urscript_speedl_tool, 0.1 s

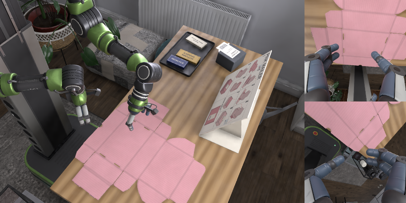R -246 935 603, 10 94 -34, 28 -35 -89, 47, tips 0 -33 130, 12 31 131, -12 31 131. L -27 935 604, 1 100 2, -57 2 -82, 78, tips 0 49 145, 12 -47 147, -12 -47 147. Base. Camera 1900, 3 80 60, 100 -3 0

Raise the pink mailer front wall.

speedl(in_tool([0.000, -0.032, 0.086, 0.00, 0.00, 0.00]), a=5) # right
rq_move(160) # right
set_thumb([0.000, 0.000, 0.000]) # right
set_index([0.000, 0.000, 0.000]) # right
set_middle([0.000, 0.000, 0.000]) # right
speedl(in_tool([-0.003, -0.006, 0.101, 0.00, 0.00, 0.00]), a=5) # left
rq_move(96) # left
set_thumb([0.000, 0.000, 0.000]) # left
set_index([0.000, 0.000, 0.000]) # left
set_middle([0.000, 0.000, 0.000]) # left
set_base([0.000, 0.000, 0.00])
